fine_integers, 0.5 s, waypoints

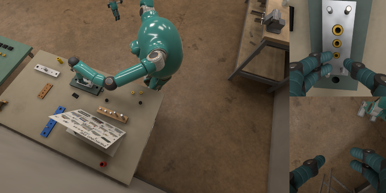R 290 -368 1069, 0 0 -100, -34 94 0, 40, tips 0 -29 145, 12 28 146, -12 28 146. L 585 162 938, 2 3 -100, -50 -87 -4, 17, tips 0 18 145, 12 -16 146, -12 -16 147. Base. Camera 170 826 1983, -3 -40 -92, -99 13 -2
28994,-36797,106895,-5438,30941,9,4021,0,-2937,14513,1152,2797,14646,-1151,2789,14647,58489,16225,93777,-29998,7978,-174,1682,0,1781,14525,1152,-1605,14648,-1151,-1616,14669,0,0,0

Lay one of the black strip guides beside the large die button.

29007,-36785,106897,-5439,30941,11,4030,0,-2944,14510,1151,2804,14608,-1152,2796,14609,55881,15067,97418,-31006,3334,-37,6043,0,3927,14528,1152,-3907,14652,-1152,-3912,14675,-6,5,0
